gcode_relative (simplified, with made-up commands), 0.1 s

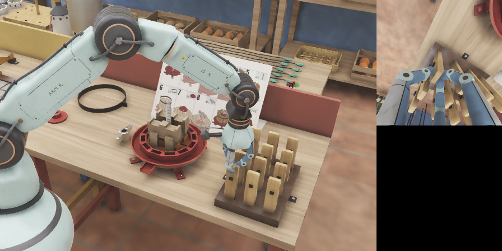R 349 -469 147, 0 0 -100, 100 1 0, 7, tips 0 -18 146, 5 6 144, -6 6 143. Base. Camera -554 -740 946, 74 35 -58, 43 -90 2

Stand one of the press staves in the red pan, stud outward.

G91 G1 X-0.1 Y0.1 Z10.8 A0.0 B0.0 C0.0 S5.2
